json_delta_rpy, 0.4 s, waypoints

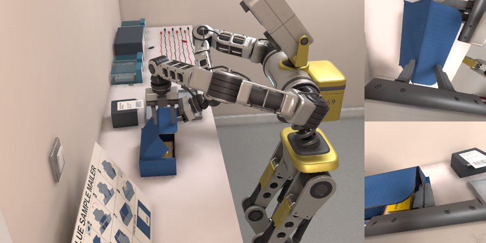R 502 -93 999, 92 0 -39, 1 -100 2, 2. L 500 34 1067, 0 0 -100, -100 1 0, 50. Base. Camera 485 1296 1823, -3 -85 -52, -100 6 -4

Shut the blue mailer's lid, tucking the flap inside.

{"right": {"position": {"x": 0.7, "y": 0.1, "z": -1.5}, "rotation": {"roll": 0.6, "pitch": 1.2, "yaw": -0.2}, "grip": 0.00}, "left": {"position": {"x": -6.7, "y": 0.3, "z": -5.3}, "rotation": {"roll": 0.0, "pitch": -0.4, "yaw": -0.1}}, "base": {"forward": 0.1, "left": 0.1, "turn_left": 0.0}}
